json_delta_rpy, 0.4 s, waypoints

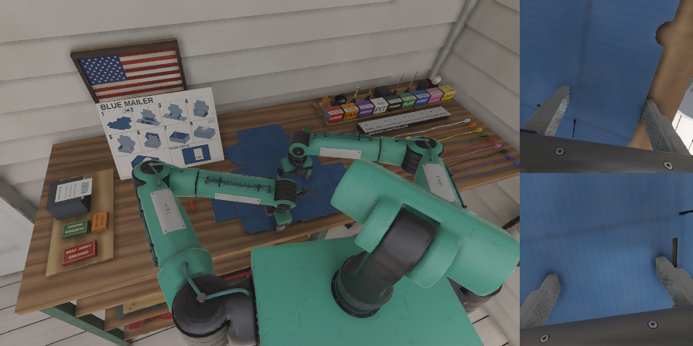R 600 -59 15, 2 0 -100, 17 -99 0, 106. L 434 41 25, 22 3 -98, -96 -17 -22, 80. Base. Camera -65 179 893, 63 -10 -77, -13 -99 2

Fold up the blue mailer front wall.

{"right": {"position": {"x": -0.7, "y": -1.1, "z": -18.8}, "rotation": {"roll": -1.3, "pitch": -0.2, "yaw": 0.4}, "grip": 0.97}, "left": {"position": {"x": 5.7, "y": 1.2, "z": 20.7}, "rotation": {"roll": 1.0, "pitch": -5.3, "yaw": -0.1}}, "base": {"forward": 0.0, "left": -0.1, "turn_left": 0.0}}
